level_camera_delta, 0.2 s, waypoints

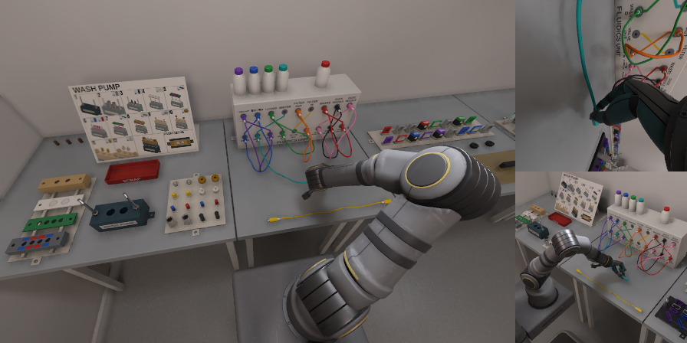R 274 633 475, 66 75 4, -10 4 99, 0, tips 13 31 105, 13 46 106, 5 37 55. Base. Head -10 51. Camera 675, 0 78 63, 100 0 0

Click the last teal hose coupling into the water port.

R477452494505476514501t500506498i501491497m500500502 B500500500
